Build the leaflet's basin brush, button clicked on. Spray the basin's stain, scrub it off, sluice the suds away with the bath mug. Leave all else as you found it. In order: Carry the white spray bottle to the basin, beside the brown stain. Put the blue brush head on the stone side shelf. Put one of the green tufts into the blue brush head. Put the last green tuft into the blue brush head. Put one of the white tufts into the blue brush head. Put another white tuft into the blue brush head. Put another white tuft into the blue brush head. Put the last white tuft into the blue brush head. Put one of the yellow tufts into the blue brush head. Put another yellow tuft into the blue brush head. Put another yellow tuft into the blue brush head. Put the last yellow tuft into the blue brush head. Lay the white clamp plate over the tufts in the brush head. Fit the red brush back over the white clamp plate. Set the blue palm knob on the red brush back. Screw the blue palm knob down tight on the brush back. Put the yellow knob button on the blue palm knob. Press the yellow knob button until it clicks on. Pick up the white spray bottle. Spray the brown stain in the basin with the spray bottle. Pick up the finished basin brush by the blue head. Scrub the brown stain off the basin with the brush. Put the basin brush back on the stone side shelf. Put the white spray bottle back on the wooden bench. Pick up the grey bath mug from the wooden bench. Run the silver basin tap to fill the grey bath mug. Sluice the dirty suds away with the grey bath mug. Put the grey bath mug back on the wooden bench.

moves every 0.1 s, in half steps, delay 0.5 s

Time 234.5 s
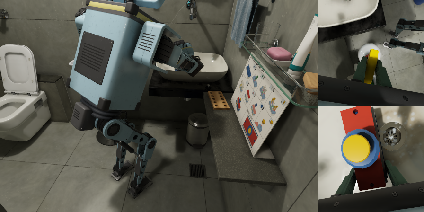C535 R550657603511597523591500458064e552607515 L455585601522596485445500416021e373563617

R511516426
R451516441
R404516468
R380516494
R379514514
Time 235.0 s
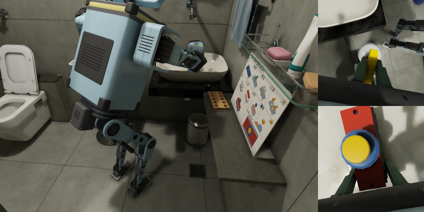C535 R577657599511597523591500457064e560605509 L455585602522596485445500416021e373563617

R386514533
R410514550
R475514562
R541514561
R590514537
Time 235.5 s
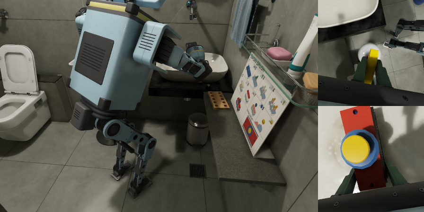C535 R560657590511597523590500457064e559613503 L455585601522596485445500416021e373563617

R599514513
R563514499
R524514496
R506514497
hold
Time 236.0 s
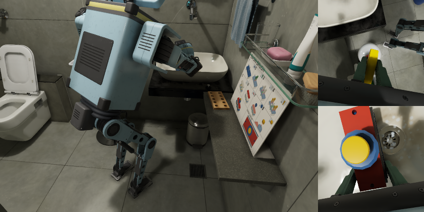C535 R552657604511597523591500458064e551608516 L455585601522596485445500416021e373563617

hold
R489514496
R447516494
R407516486
R399516462
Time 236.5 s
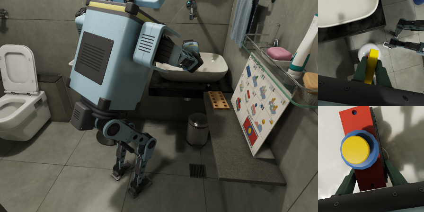C535 R563657605511597523591500458064e552606516 L455585601522596485445500416021e373563617

R437514441
R510514434
R574514440
R609514457
R616514479
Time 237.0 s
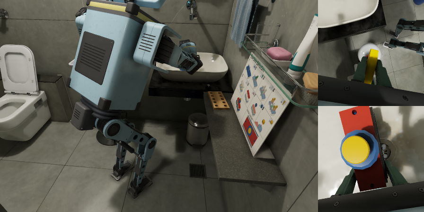C535 R551657603511597523590500457064e551612513 L455585601522596485445500416021e373563617

R619514498
R604514519
R558514548
R504516566
R444516561
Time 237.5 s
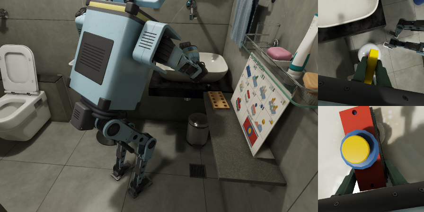C535 R561657590511597523591500458064e560614501 L455585601522596485445500416021e373563617

R401516543
R382516522
R377516504
R388516478
R413516456
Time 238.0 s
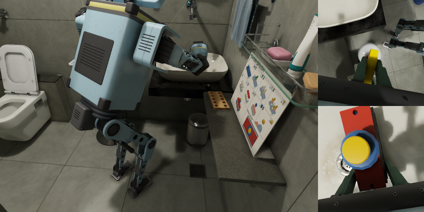C535 R576657600511597523590500457064e555605513 L455585601522596485445500416021e373563618

R480514436
R548514430
R595514445
R610514467
R618514488
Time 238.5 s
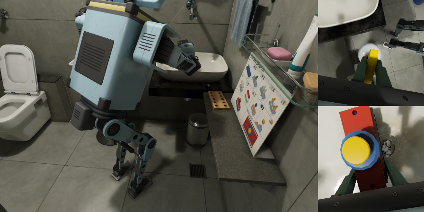C535 R548657602512597523590499457064e549614513 L455585602522596485445500416021e373563617

R615514509
R585514540
R541514561
R473516561
R416516549
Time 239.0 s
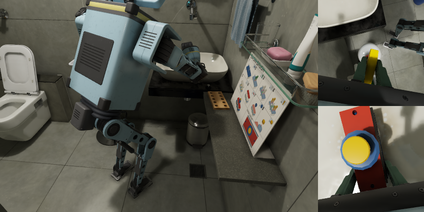C535 R564657590511597523591500458064e560614501 L455585601522596485445500416021e373563617

R385516531
R376516512
R379514492
R399514471
R453514442
